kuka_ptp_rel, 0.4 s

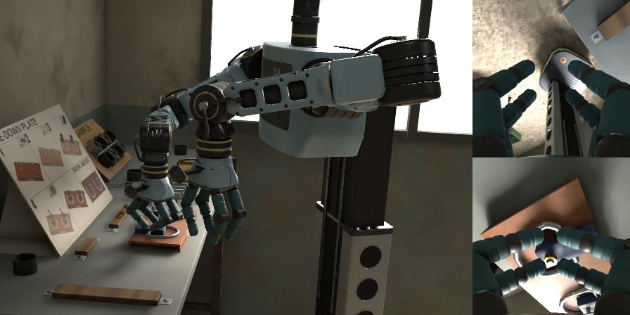R joints 57 25 -81 106 59 -92 128, 382 -34 32, 0 0 -100, 64 -77 0, 10, tips 19 -14 109, 19 13 109, -19 13 109, -19 -13 109. L joints 3 105 -9 132 97 -76 158, 341 336 171, -1 1 -100, 47 -88 -1, 33, tips 19 25 131, 19 -25 131, -19 -25 131, -19 25 131. Torso joints 756. Base. Camera 591 1292 546, -28 -93 -24, -96 28 4

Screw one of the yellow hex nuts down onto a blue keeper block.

R: PTP_REL {A1 6.00, A2 0.46, A3 -7.19, A4 2.82, A5 3.69, A6 4.05, A7 -44.20}
R: GRIP(12.4)
L: PTP_REL {A1 -0.10, A2 -0.02, A3 0.25, A4 0.03, A5 0.05, A6 -0.13, A7 0.08}
L: GRIP(33.3)
